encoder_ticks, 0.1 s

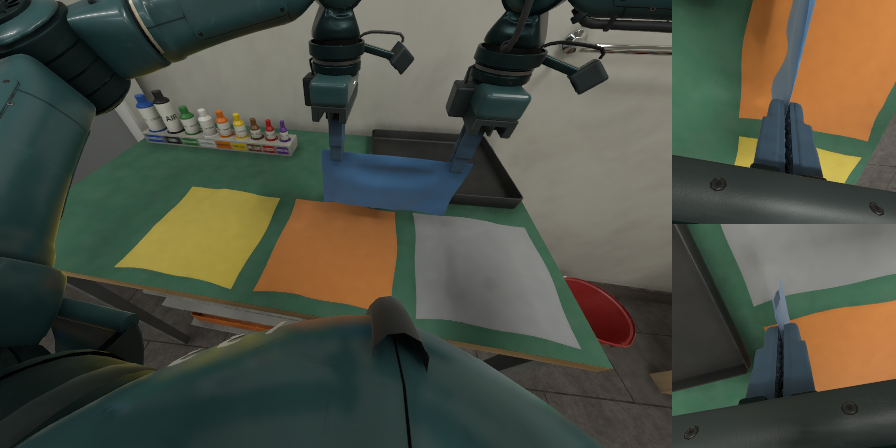R joints 122 30 -106 94 -63 90 -30, 454 -115 180, 0 0 -100, -100 -1 0, 2. L joints 107 27 -86 92 107 -101 -22, 450 84 180, -2 -1 -100, -100 0 2, 2. Torso joints 264. Base. Head 12 49. Camera 106 16 389, 65 13 -75, 20 -98 0
3433,2388,847,3116,1333,3067,1704,2,3268,2351,1070,3094,3268,903,1795,2,264,0,0,2048,2179,2602

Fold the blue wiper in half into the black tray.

3434,2387,847,3116,1334,3068,1705,1,3268,2352,1071,3095,3268,903,1795,2,264,3,-27,2048,2180,2602
